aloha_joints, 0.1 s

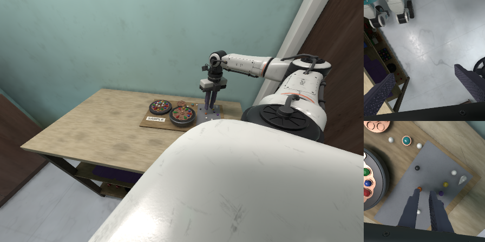R joints 85 108 -89 91 -88 86 24, 252 -651 62, 0 0 -100, -67 -75 0, 21. L joints -23 147 49 66 136 -115 23, 417 308 455, 0 0 -100, 0 100 0, 128. Torso joints 329. Base. Head -61 43. Camera 110 -72 483, 36 -64 -68, -87 -49 0
[-0.403, 2.558, 0.854, 1.158, 2.376, -2.007, 0.403, 1.00, 1.482, 1.888, -1.554, 1.580, -1.539, 1.503, 0.419, 0.16, 0.329, 0.000, 0.000, 0.000, -1.063, 0.749]

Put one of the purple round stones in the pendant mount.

[-0.404, 2.559, 0.854, 1.155, 2.375, -2.007, 0.401, 1.00, 1.460, 1.928, -1.584, 1.519, -1.525, 1.459, 0.325, 0.16, 0.329, 0.000, 0.000, 0.000, -1.063, 0.749]
